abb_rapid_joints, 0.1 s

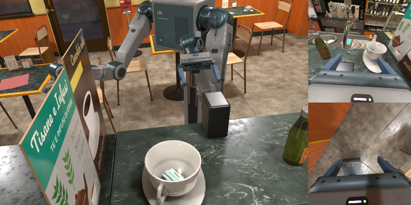R joints 48 0 68 0 -115 0, 724 -239 1085, 0 0 -100, 0 -100 0, 110. L joints 28 13 137 -32 -105 19, 531 416 1342, 67 67 -34, 71 -71 0, 110. Torso joints 919. Camera 1196 816 1753, -61 -58 -54, -65 75 -8
T_ROB_R: MoveAbsJ [47.8,0.0,67.7,-0.1,-115.5,0.0], vmax, fine, tool0;
T_ROB_R: g_MoveTo 110.0;
T_ROB_L: MoveAbsJ [28.0,13.2,137.4,-31.9,-104.8,18.5], vmax, fine, tool0;
T_ROB_L: g_MoveTo 109.9;
Set_torso [918.9];

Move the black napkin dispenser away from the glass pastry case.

T_ROB_R: MoveAbsJ [47.8,-0.1,67.9,-0.1,-115.5,0.0], vmax, fine, tool0;
T_ROB_L: MoveAbsJ [27.9,13.2,137.4,-31.9,-104.7,18.6], vmax, fine, tool0;
T_ROB_L: g_MoveTo 110.0;
